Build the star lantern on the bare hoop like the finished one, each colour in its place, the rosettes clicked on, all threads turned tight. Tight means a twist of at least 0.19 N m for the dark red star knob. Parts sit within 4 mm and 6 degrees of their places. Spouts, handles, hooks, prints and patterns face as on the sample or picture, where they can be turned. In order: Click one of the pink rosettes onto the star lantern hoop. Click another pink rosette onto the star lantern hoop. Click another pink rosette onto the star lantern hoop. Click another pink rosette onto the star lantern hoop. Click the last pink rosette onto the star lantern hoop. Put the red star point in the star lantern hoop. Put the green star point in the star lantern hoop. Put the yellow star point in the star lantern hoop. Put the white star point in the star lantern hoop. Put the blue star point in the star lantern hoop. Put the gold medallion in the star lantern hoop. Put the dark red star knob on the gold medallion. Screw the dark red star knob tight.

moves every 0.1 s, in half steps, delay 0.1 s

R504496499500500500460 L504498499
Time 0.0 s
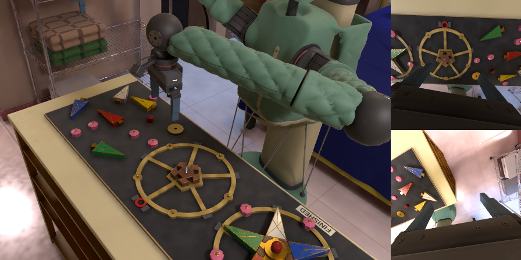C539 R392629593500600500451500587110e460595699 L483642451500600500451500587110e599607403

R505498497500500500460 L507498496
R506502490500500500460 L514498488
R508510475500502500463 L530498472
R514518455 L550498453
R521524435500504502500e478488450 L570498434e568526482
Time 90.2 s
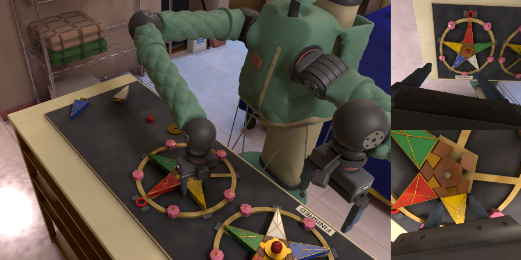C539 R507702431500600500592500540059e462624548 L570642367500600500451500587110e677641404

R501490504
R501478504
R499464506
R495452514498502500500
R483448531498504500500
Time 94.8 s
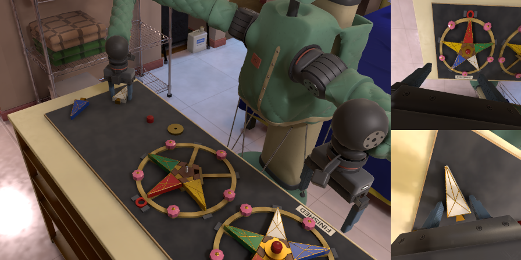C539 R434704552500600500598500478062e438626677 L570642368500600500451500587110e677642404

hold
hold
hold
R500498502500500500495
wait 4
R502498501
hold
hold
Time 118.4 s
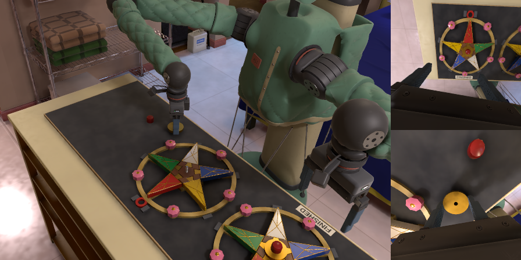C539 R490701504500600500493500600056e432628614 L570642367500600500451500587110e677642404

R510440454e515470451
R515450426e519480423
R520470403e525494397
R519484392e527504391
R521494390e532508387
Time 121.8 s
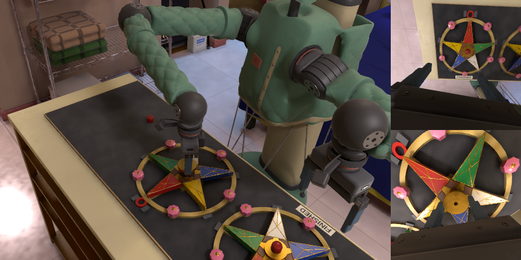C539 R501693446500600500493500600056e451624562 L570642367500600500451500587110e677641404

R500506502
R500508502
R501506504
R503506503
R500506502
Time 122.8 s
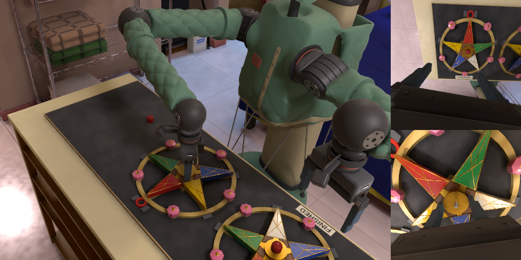C539 R501698446500600500493500600056e451627562 L570642367500600500451500587110e677641404

hold
R500498502500500500511
hold
hold
hold
R500490502
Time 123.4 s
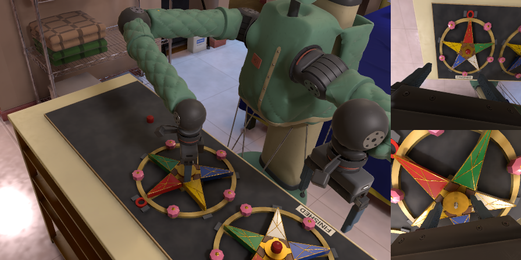C539 R501698446500600500493500600067e451627562 L570642367500600500451500587110e677641404

R502482501
R501470506
R498462511500496500500
R488460526498486500500
R477470549500472500500
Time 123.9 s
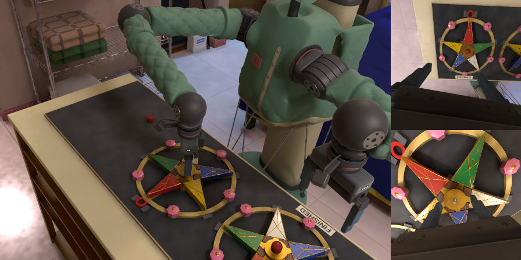C539 R501692447500600500491500600067e451625563 L570642367500600500451500587110e677641404

R466482574500460500477
R460492590500450500500
R458496597500446500500e460516580
R456498599502444500500e463516583
R455496602502442500500e464518589
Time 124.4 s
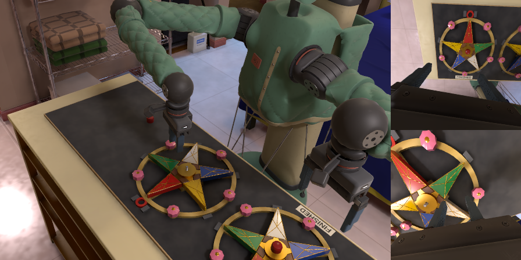C539 R491689468500600499452500588044e441625581 L570642368500600500451500587110e677641404

R455498603500442500500e466518597
R455498602500442500500e471520593
R454498600502442500500e474520597
R453498602502442500500e480520595
R456498599500444500500e484520596
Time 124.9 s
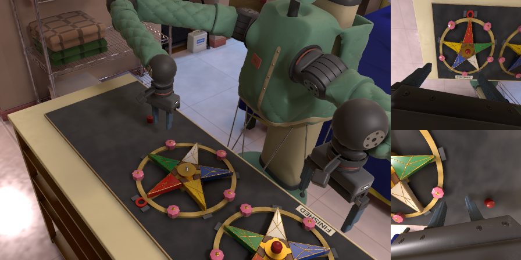C539 R478689494500600500414500551044e432629609 L570642368500600500451500587110e677642404

R457504595500446500500
R461514586502452500500
R471522567502462500500
R480526546500474500500
R490524525500484502500
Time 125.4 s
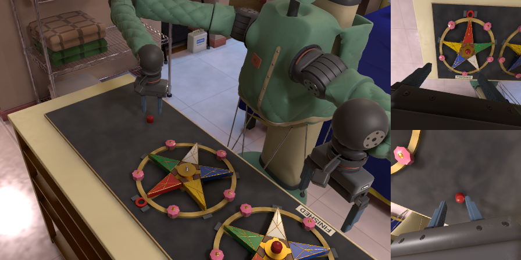C539 R468692514501600500401501513044e429634634 L570642368500600500451500587110e677642404

R497518513
R499510504
hold
hold
hold
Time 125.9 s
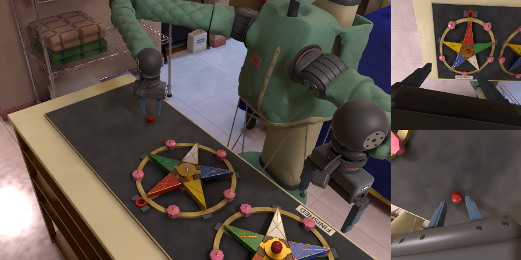C539 R467697517500600500400500506044e429637637 L570642367500600500451500587110e677642404

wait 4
R499508502
R497520503e498512492
R497526503e498512492
R499524502
R500518502
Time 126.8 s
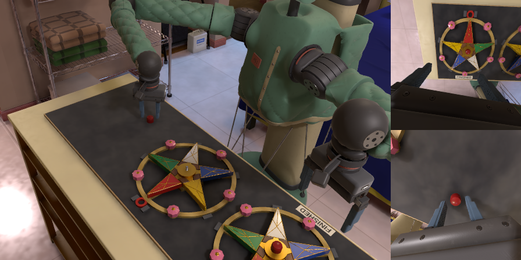C539 R466701517500600500400500506044e429638637 L570642368500600500451500587110e677642404

R502508501
hold
R500498502
R500498502500500500477
hold
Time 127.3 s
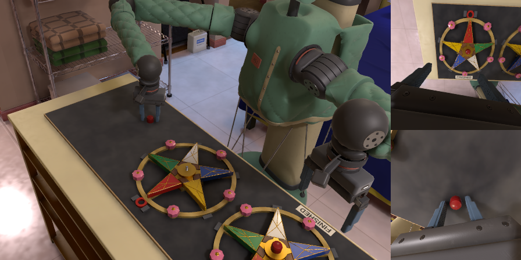C539 R466704517500600500400500506044e428640637 L570642368500600500451500587110e677642404

hold
hold
hold
R500496502500500500492
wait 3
R501486504
R500472502
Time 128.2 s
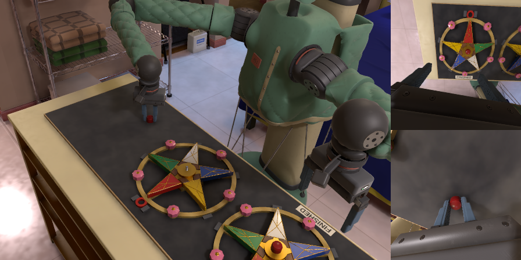C539 R466703517500600500400500506026e428640637 L570642368500600500451500587110e677642404

R503454497
R509444487
R520440464500496500500
R531446439500494500500e504474423
R542464418500492500500e508476397
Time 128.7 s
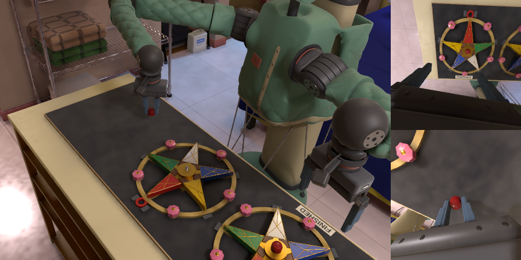C539 R469691511500600500400500505026e429635633 L570642368500600500451500587110e677642404

R547482406500492500500e510488389
R550492401498492500500e514498381
R549496404498492500500e519502384
R549496404498490500500e525502383
R550498401498490500500
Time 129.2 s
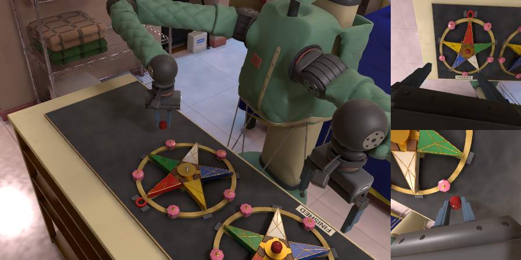C539 R481688486500600501400500497026e433630606 L570642367500600500451500587110e677642404

R550498401498492500500
R549498404498492500500
R547496406498492499500
R547496406498492499500e547504396
R542496418500492500500e547506404
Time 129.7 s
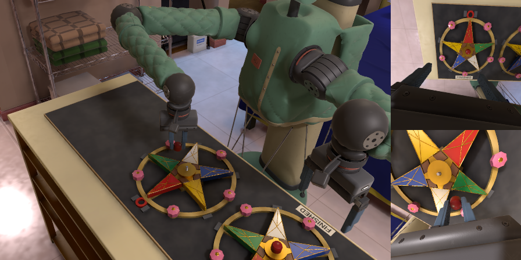C539 R494688460501600500401501489026e441631578 L570642367500600500451500587110e677642404

R535498434499494502500e541508422
R523500457498496500500e529510448
R513502476
R504502493
hold
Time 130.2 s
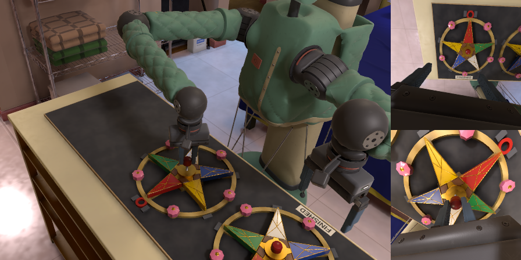C539 R501689446500600500401500485026e450631563 L570642368500600500451500587110e677641404

hold
hold
hold
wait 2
R500500502
R500504502
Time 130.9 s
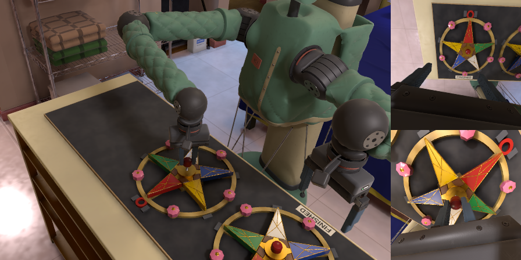C539 R501689446500600500401500485026e450631562 L570642367500600500451500587110e677641404

R502506501
R500506502
R500506502
R501506504
R501506504
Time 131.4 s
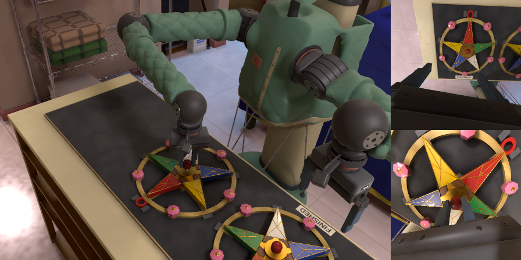C539 R501691446500600500401500485026e450632562 L570642367500600500451500587110e677641404

R501506504
R500508502
R500506502
R500504502
hold
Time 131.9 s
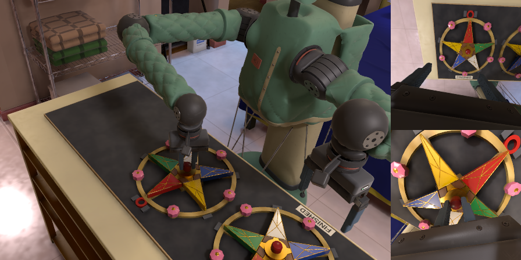C539 R501694446500600500401500485026e450634562 L570642367500600500451500587110e677641404

hold
R501498504500544500500
R500498502500590500500
R500498502500610500500
R500498502500610500500
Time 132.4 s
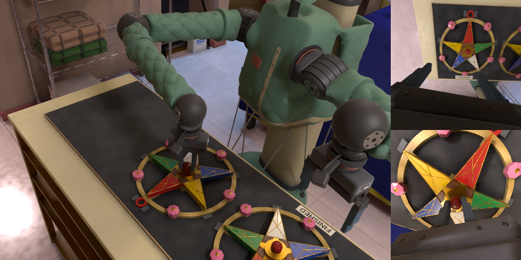C539 R501694446500600500404500527026e450633562 L570642368500600500451500587110e677641404

R500498502500610500500e510484489
R501498504500610500500
R501498504500612500500
R501498504500610500500
R501498504500610500500
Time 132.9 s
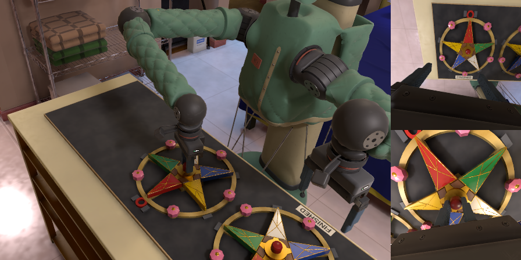C539 R501694446500600500471500596026e451627562 L570642367500600500451500587110e677641404

R500498502500610500500e513480487
R500498502500610500500
R501498504500610500500
R501498504500610500500
R501498504500612500500
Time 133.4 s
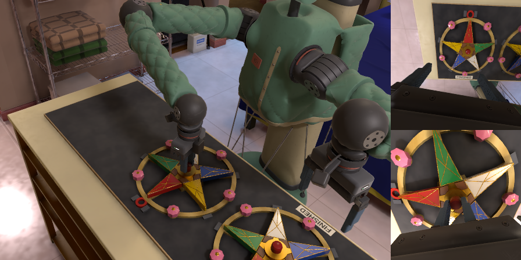C539 R501694446500600500565500576026e453621562 L570642367500600500451500587110e677641404

R501498504500614500500e519472485
R501496504500612500500
R501496504500612500500
R500496502500610500500
R500496502500610500500
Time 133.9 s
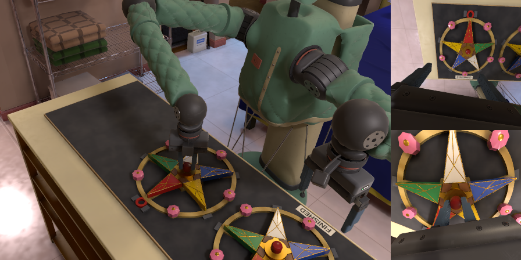C539 R501694446500600500599500484026e456612562 L570642367500600500451500587110e677641404

R500496502500610500500e524472482
R501496504500612500500
R501496504500610500500
R501496504500612500500
R500496502500612500500e532466480
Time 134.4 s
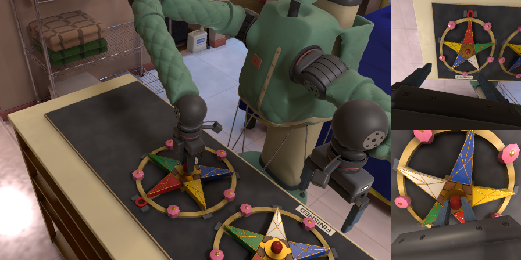C539 R501694446500600500540500408026e461602561 L570642367500600500451500587110e677642404

R502496501500612500500
R500496502500612500500
R501496504500610500500
R501496504500602500500
R501496504500568500500
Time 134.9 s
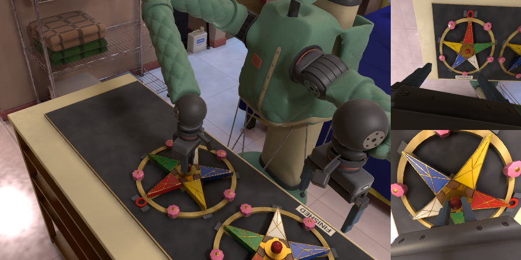C539 R501694446500600500444500417026e469590559 L570642367500600500451500587110e677641404

hold
R500496502500504500500
hold
R500496502500500500512
hold
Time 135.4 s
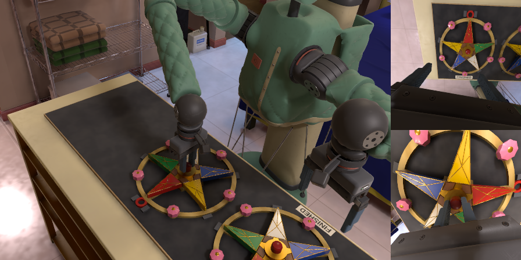C539 R501694446500600500428500430026e472586559 L570642368500600500451500587110e677641404

hold
hold
R501496504500492500500
R501496504500456500500
R500498502500416500500
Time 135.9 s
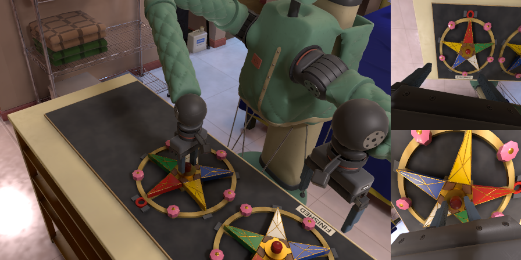C539 R501694446500600500432500426038e472586559 L570642367500600500451500587110e677641404

R500498502500396500500
R500498502500390500500
R501498504500390500500e472554494
R503498503500390500500
R500496502500390500500
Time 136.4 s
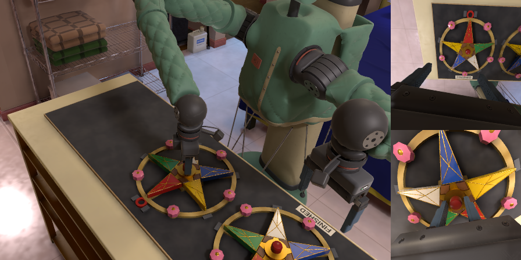C539 R501694446500600501520501402038e464598560 L570642367500600500451500587110e677641404

R500498502500390500500
R500496502500392500500
R501496504500392498500
R501498504500392498500e487546491
R500498502498392500500
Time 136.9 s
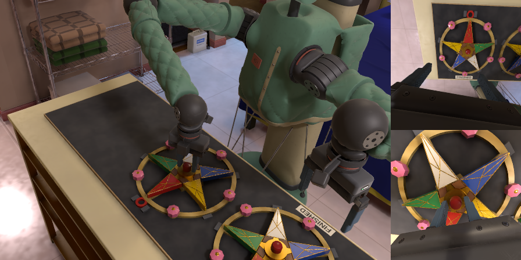C539 R501694446500600501593500464038e457609562 L570642367500600500451500587110e677641404

R502496501498390500500
R500496502500390500500
R501498504500392500500
R501498504500392500500e495536489
R500498502500390500500
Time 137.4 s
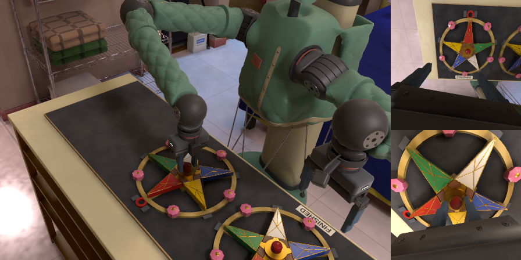C539 R501694446500600500581500558038e453618562 L570642367500600500451500587110e677641404

R500496502500390500500
R501498504500390500500
R500496502500392500500
R500498502500392500500e501530487
R502498501500392500500
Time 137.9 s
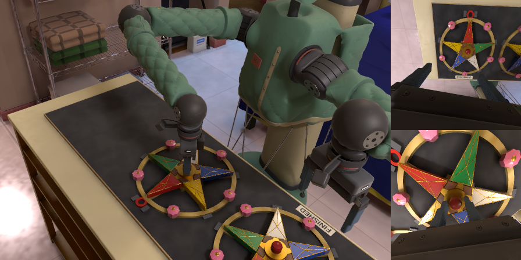C539 R501694446500600500495500600038e451625562 L570642368500600500451500587110e677641404

R501496504500390500500
R501496504500392500500
R500496502500392500500
R500498502500388500500e503526487
R500498502500388500500
